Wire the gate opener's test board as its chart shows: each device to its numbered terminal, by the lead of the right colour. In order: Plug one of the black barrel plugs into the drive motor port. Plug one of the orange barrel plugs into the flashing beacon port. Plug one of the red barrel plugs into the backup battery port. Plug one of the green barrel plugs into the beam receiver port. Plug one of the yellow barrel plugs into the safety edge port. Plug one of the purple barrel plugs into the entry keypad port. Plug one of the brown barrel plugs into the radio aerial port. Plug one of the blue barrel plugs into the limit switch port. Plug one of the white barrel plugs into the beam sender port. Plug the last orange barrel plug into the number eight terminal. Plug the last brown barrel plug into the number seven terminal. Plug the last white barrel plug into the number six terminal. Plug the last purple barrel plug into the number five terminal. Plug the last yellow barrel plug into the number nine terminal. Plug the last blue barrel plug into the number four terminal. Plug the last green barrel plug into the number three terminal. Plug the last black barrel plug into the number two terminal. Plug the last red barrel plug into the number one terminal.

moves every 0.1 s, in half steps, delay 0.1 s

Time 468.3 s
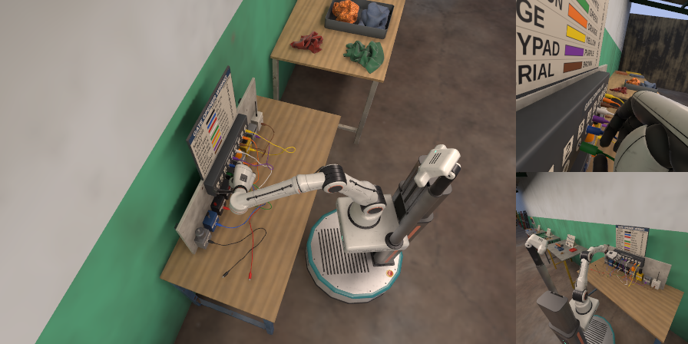C560 R448895470466583544538469587002t524550654i526583656m509561605r486557593l469556584e561829426

Rt500503500i500495500
hold
R502498502t500503500i500495500
Rt500498500i500495500
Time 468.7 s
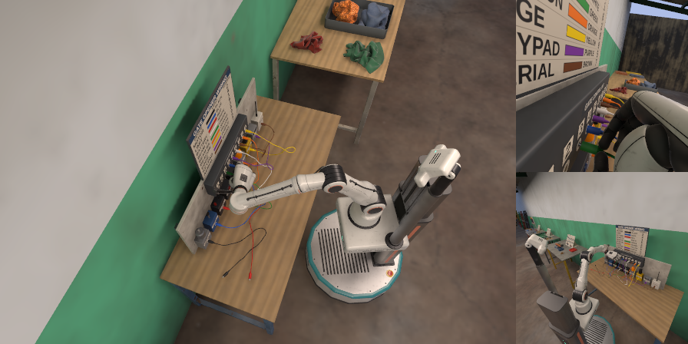C560 R448895470466583544538469587000t524553655i526579657m509561605r486557593l469556584e561829426

Rt501501499i501498499
Rt502508496i502493496m500500497r500500497l501500498
Rt502515493i502489493m500500495r500500496l501501496
Rt503518492i503485491r500500496
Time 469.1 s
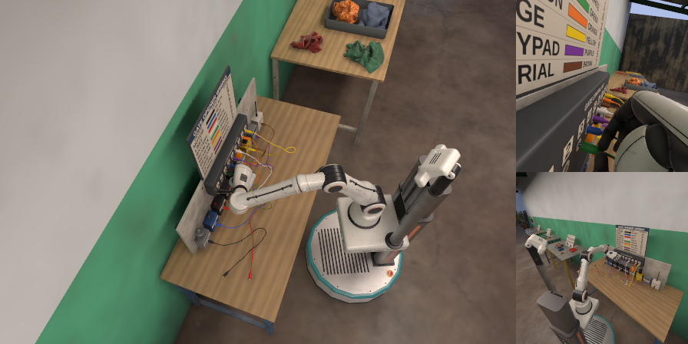C560 R448895470466583544538469587000t524552655i527577657m509561603r486557592l470556583e561829426

Rm500500495r500500496l501501496
R500498502t503517491m500500496r500500496l501501497
Rt503517491i503485491m500500496r500501496l500501497
R495496503m500500496r500501496l500501497
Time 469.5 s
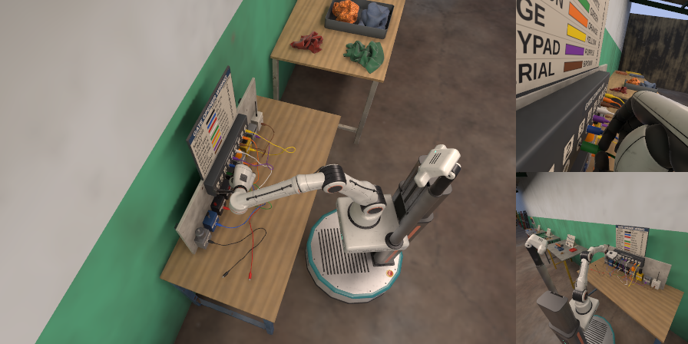C560 R448895470466583544538469587000t523554655i526576656m509562597r486557586l470557578e561830426

R491496504m500500496r499501496l500501497
R485494503m500500496r499501496l500501497
R481494504m500501496l500501497
R481496504
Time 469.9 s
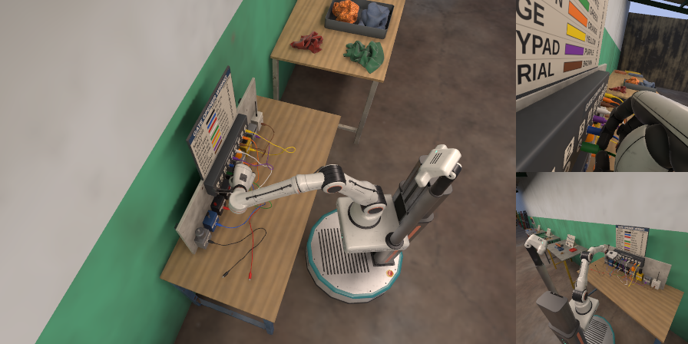C560 R448895471466583544539470587000t523555655i529577657m509562592r486558582l469559574e560830426

R483498505m500502498r500502498
hold
hold
R487498502
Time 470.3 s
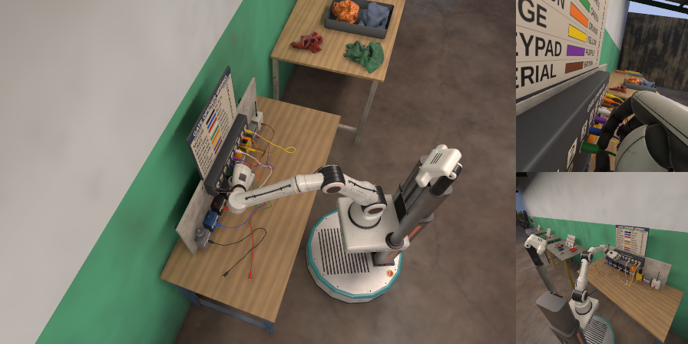C560 R447895471466583544539470587000t523555654i529577656m509564589r486560580l469559573e559831426

R492498500
R496498499
R500498498500498498500
R502498498
